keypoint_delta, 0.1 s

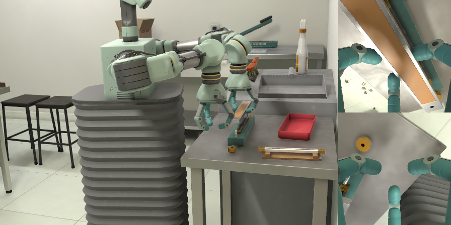R 118 398 1264, 0 100 0, -95 0 33, 39, tips 0 -27 133, 24 13 133, -24 13 133. L 235 408 1474, 0 100 0, 94 0 -34, 39, tips 0 32 133, 21 -14 131, -21 -14 131. Base. Camera 483, -1 26 97, 100 5 0

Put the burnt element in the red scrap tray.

R525502539495501501503501498t500500500i500500500m501500500 L496489561486501505514501495t500490495i497509497m503509497 B500500500
